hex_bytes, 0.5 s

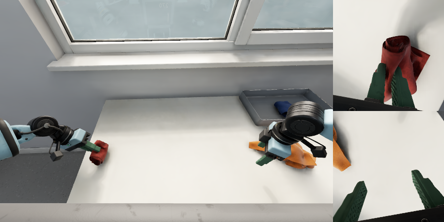R 357 477 216, 0 100 0, -49 0 -87, 70. L -311 547 264, 52 85 1, -85 52 -3, 11. Base. Head 0 48. Camera 1379, 0 74 67, 100 0 0

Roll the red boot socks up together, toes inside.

8008008008008008005C38029237E5AB97FF800F0B800800800800800
